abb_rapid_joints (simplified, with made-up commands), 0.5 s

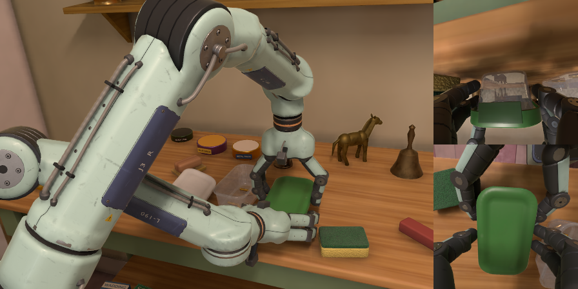R joints 18 27 -7 88 -34 64 -115, 589 -502 70, 7 0 -100, 13 99 1, 97, tips 0 -62 176, 15 58 178, -15 58 178. L joints -64 85 6 59 -116 61 8, 552 -499 34, 86 -27 -44, 30 95 0, 91, tips 0 59 177, 15 -55 178, -15 -55 178. Torso joints 457. Camera -234 -581 597, 87 25 -43, 24 -97 -8
T_ROB_R: MoveAbsJ [17.7,26.7,-6.8,87.9,-34.1,64.3,-115.5], v10, fine, tool0;
T_ROB_R: g_MoveTo 97.4;
T_ROB_R: Set_thumb [0.0,-61.8,176.5];
T_ROB_R: Set_index [15.2,58.1,178.1];
T_ROB_R: Set_middle [-15.2,58.1,178.1];
T_ROB_L: MoveAbsJ [-63.7,85.2,6.2,58.7,-115.7,60.5,7.8], v10, fine, tool0;
T_ROB_L: g_MoveTo 91.5;
T_ROB_L: Set_thumb [0.0,58.6,177.0];
T_ROB_L: Set_index [15.2,-55.3,178.3];
T_ROB_L: Set_middle [-15.2,-55.4,178.3];
Set_torso [456.7];

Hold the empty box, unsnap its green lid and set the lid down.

T_ROB_R: g_MoveTo 77.9;
T_ROB_R: Set_thumb [0.0,-42.7,176.4];
T_ROB_R: Set_index [15.2,42.9,178.1];
T_ROB_R: Set_middle [-15.2,43.8,178.1];
T_ROB_L: g_MoveTo 80.3;
T_ROB_L: Set_thumb [0.0,52.3,177.0];
T_ROB_L: Set_index [15.2,-46.0,178.3];
T_ROB_L: Set_middle [-15.2,-53.2,178.3];
